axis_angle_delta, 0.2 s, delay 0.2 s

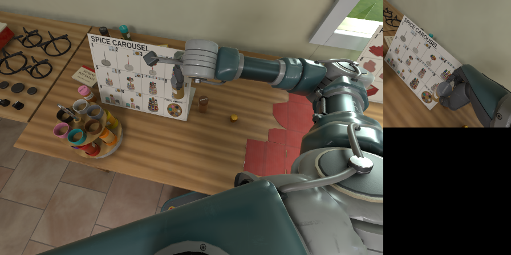R 490 -90 262, 5 20 -98, 98 -21 1, 22, tips 14 21 124, 14 71 125, 7 45 63, -10 43 56, -22 42 51. Base. Head -17 66. Camera 110 -22 733, 39 -12 -91, -30 -95 0

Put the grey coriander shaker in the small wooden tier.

position: 0.6 10.0 1.6; rotation: -0.01 0.02 1.00 10.6; gripper: 0.7; thumb: 0.2 1.9 -0.4; index: 0.3 -1.8 -0.5; middle: 0.0 0.0 0.0; ring: 0.0 -0.1 0.0; little: 0.0 0.0 0.0
base: 0.0 0.0 0.0
head: 0.2 0.0
